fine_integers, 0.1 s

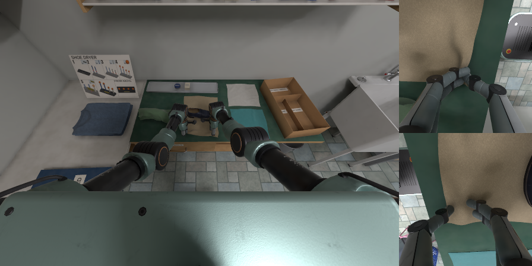R 588 -89 18, 3 0 -100, 100 -1 3, 28, tips 0 -30 146, 12 10 148, -12 20 147. L 572 101 19, 2 0 -100, -100 0 -2, 0, tips 0 2 143, 12 0 143, -12 -10 146. Base. Head 0 60. Camera 121 0 801, 49 0 -87, 0 -100 0
58825,-8925,1788,22143,22030,342,2764,0,-2987,14589,1152,953,14763,-1151,2021,14658,57158,10094,1943,-22064,22165,-228,0,0,186,14254,1151,-21,14317,-1152,-996,14593,0,0,0,3,10516

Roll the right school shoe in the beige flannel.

58439,-8923,1328,22181,22070,259,0,0,-913,13884,1151,-535,14003,-1152,549,14153,57196,10109,1914,-22069,22166,-223,0,0,-1543,13214,1152,1058,13748,-1152,900,13706,-13,-5,0,-16,10518
